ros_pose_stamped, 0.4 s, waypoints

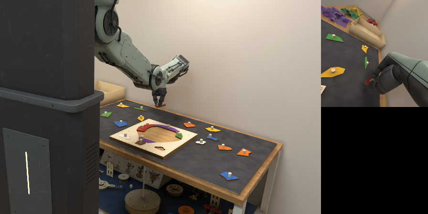R 813 65 77, 0 0 -100, 50 87 0, 1, tips 20 41 149, 22 67 150, 8 54 78, -13 51 69. Base. Camera -655 -477 579, 89 32 -32, 36 -93 8
pose: {position: {x: 0.8133, y: 0.0648, z: 0.0767}, orientation: {x: -0.259, y: -0.966, z: -0.001, w: 0.001}}
gripper: {position: 0.0006}
thumb: {thumb_x: 0.0196, thumb_y: 0.0409, thumb_z: 0.1485}
index: {index_x: 0.0217, index_y: 0.0673, index_z: 0.1504}
middle: {middle_x: 0.0082, middle_y: 0.0539, middle_z: 0.0782}
ring: {ring_x: -0.0132, ring_y: 0.0505, ring_z: 0.0690}
base: {forward: 0.0000, left: 0.0000, turn_left: 0.000}

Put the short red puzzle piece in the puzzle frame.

pose: {position: {x: 0.8128, y: 0.0649, z: 0.1253}, orientation: {x: -0.260, y: -0.966, z: 0.000, w: 0.001}}
gripper: {position: 0.0000}
thumb: {thumb_x: 0.0204, thumb_y: 0.0472, thumb_z: 0.1468}
index: {index_x: 0.0228, index_y: 0.0607, index_z: 0.1484}
middle: {middle_x: 0.0082, middle_y: 0.0535, middle_z: 0.0784}
ring: {ring_x: -0.0132, ring_y: 0.0498, ring_z: 0.0694}
